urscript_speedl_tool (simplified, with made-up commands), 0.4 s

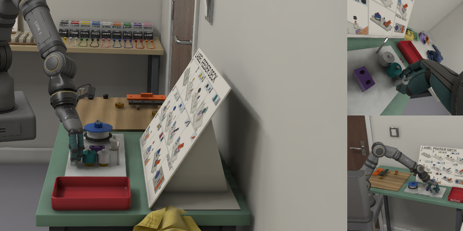R -211 503 1281, 0 100 0, 36 0 -93, 17, tips 12 25 104, 21 53 106, 5 54 105. Base. Camera 541, 1 29 96, 100 -5 0

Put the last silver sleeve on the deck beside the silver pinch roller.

speedl(in_tool([0.000, 0.000, 0.000, 0.00, 0.00, 0.00]), a=5)
rq_move(151)
set_thumb([0.000, -0.009, 0.000])
set_index([0.000, 0.011, 0.000])
set_middle([0.000, 0.009, 0.000])
set_base([0.000, 0.000, 0.000])
